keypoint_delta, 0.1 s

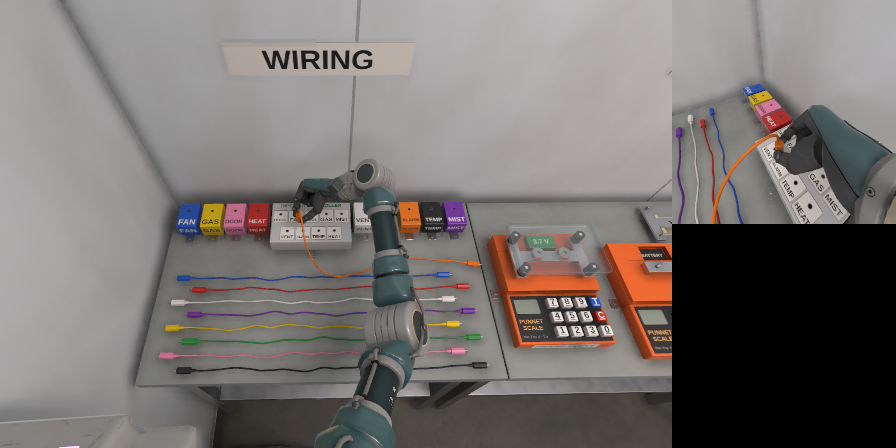R -78 787 534, -46 81 -36, -66 -5 75, 2, tips 15 35 124, 17 59 126, 7 46 62, -10 43 55, -22 42 51. Base. Camera 910, 1 84 54, 100 -1 0

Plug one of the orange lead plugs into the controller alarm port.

R513526511479480486486482480t502514495i502484494m500500500r500500500l501500500 B500500500
